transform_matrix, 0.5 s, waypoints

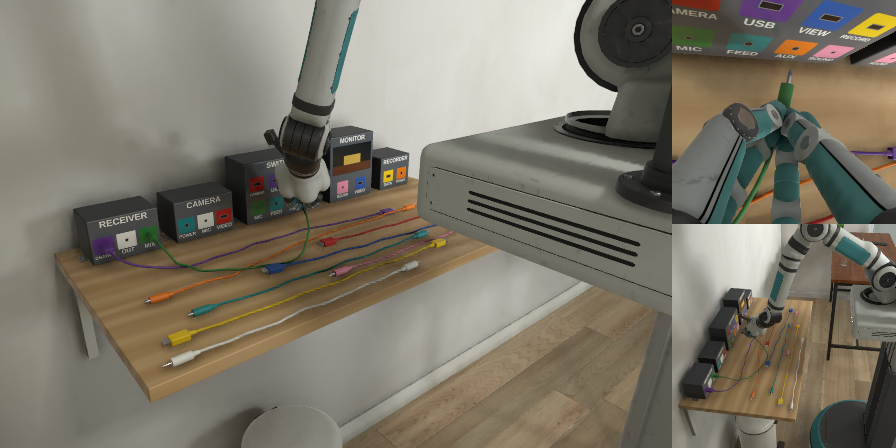R 655 8 984, 61 -39 -69, -69 -68 -23, 7, tips 0 -10 149, 4 0 149, 10 10 153, -4 10 151, -9 -1 150. Base. Camera -161 588 1336, 71 -59 -38, -63 -77 1
matrix: 0.384 -0.693 0.610 0.655 -0.615 -0.685 -0.391 0.008 0.689 -0.225 -0.689 0.984; gripper: 0.007; thumb: 0.000 -0.010 0.149; index: 0.004 0.000 0.149; middle: 0.010 0.010 0.153; ring: -0.004 0.010 0.151; little: -0.009 -0.001 0.150
base: 0.000 0.000 0.000

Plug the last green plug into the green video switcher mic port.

matrix: 0.593 -0.547 0.591 0.655 -0.538 -0.815 -0.214 0.056 0.598 -0.191 -0.778 0.982; gripper: 0.000; thumb: 0.000 -0.006 0.145; index: 0.001 0.008 0.146; middle: 0.003 -0.002 0.146; ring: -0.001 0.001 0.147; little: -0.003 0.000 0.146
